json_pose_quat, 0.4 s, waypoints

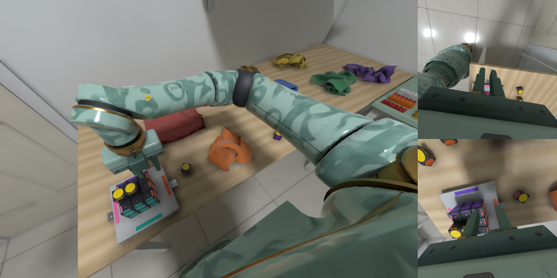R 433 22 93, 0 2 -100, 1 -100 -2, 36. L 374 312 181, -1 0 -100, 100 -8 -1, 12. Base. Head -30 52. Camera 204 -37 450, 53 -31 -79, -50 -87 0
{"right": {"position": [0.433, 0.022, 0.093], "rotation": [0.009, -1.000, -0.004, -0.001], "gripper": 0.036}, "left": {"position": [0.374, 0.312, 0.181], "rotation": [0.004, -0.735, -0.678, 0.003], "gripper": 0.012}, "base": [0.000, 0.000, 0.000], "head": [-0.522, 0.909]}

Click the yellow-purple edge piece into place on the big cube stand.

{"right": {"position": [0.432, 0.021, 0.139], "rotation": [0.001, -1.000, 0.000, 0.000]}, "left": {"position": [0.373, 0.312, 0.182], "rotation": [0.001, -0.735, -0.678, 0.003]}}
